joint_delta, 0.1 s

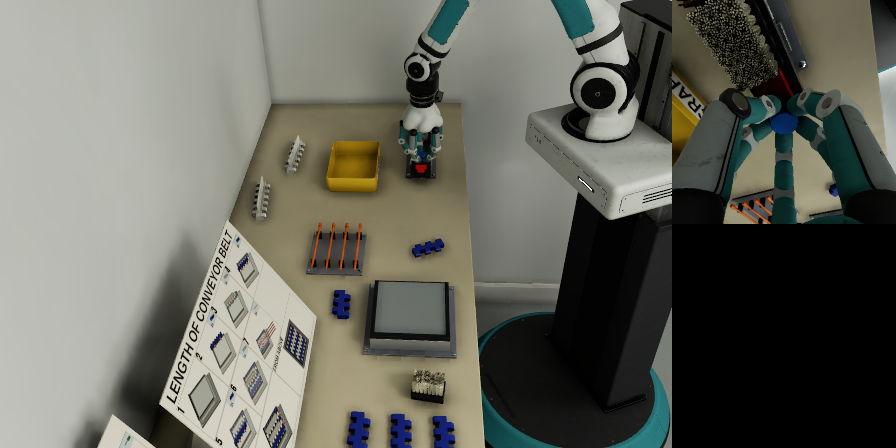R joints 47 25 127 0 28 -124, 335 -300 84, 0 0 -100, 23 97 0, 20, tips 0 -18 147, 18 -6 147, 11 15 146, -11 15 146, -17 -6 147. Torso joints 764. Base. Camera 942 1064 1056, -20 -75 -62, -95 31 -6

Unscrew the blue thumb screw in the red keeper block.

R500496499501506501485t500515492i481506489m489486490r511485490l519506489 B500500500
